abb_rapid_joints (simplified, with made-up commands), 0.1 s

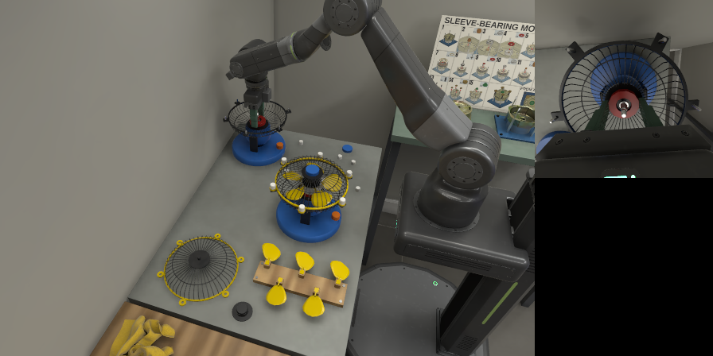R joints 12 56 61 0 63 168, 659 -200 132, 0 0 -100, 0 -100 0, 53. Torso joints 482. Base. Camera 287 779 862, 24 -68 -69, -95 -31 -2
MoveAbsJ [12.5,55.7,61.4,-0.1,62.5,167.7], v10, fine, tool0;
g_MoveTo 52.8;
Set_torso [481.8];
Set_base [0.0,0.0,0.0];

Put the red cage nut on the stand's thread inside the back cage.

MoveAbsJ [12.3,55.6,61.7,-0.7,62.2,168.2], v30, fine, tool0;
g_MoveTo 63.8;
